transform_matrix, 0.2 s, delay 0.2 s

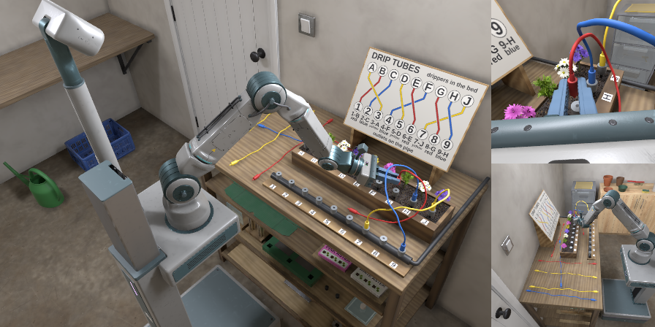R 596 -436 149, 48 -84 -26, -87 -50 1, 12. Base. Camera -358 -851 1149, 46 57 -68, 72 -69 -9
matrix: 0.136 -0.868 0.477 0.596 -0.225 -0.496 -0.839 -0.436 0.965 0.007 -0.263 0.149; gripper: 0.012
base: 0.000 0.000 0.000

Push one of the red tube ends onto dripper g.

matrix: 0.138 -0.868 0.476 0.594 -0.226 -0.496 -0.839 -0.436 0.964 0.008 -0.265 0.147; gripper: 0.000
